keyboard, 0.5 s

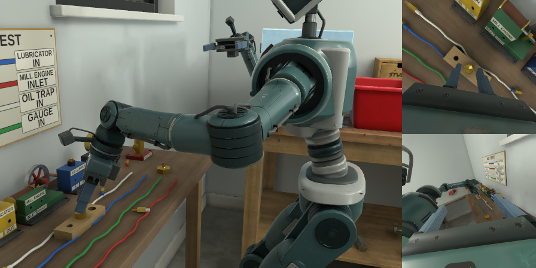R 72 72 1371, -45 7 -89, -88 10 46, 110. L -251 382 787, -40 91 -8, -20 0 98, 36. Base. Camera 438, 1 27 96, 100 -2 0

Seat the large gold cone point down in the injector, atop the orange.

L> a1 f15
